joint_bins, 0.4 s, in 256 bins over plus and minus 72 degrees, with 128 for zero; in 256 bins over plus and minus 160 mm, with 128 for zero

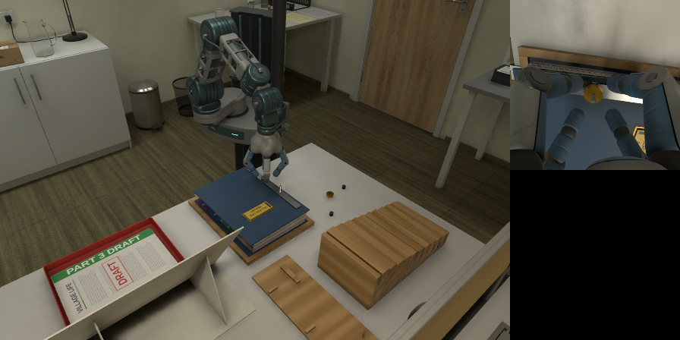R joints -1 -66 22 104 1 55 34, 382 354 855, 1 -1 -100, 85 52 0, 46, tips 0 -33 158, 33 0 158, 0 32 157, -32 0 157. Torso joints 509. Base. Camera 1258 832 1597, -69 -41 -59, -51 86 -1

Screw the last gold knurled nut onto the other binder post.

120 131 129 116 128 138 115 80 128 128 128 128 128 128 128 128 128 128 128 128 128 128 128 128
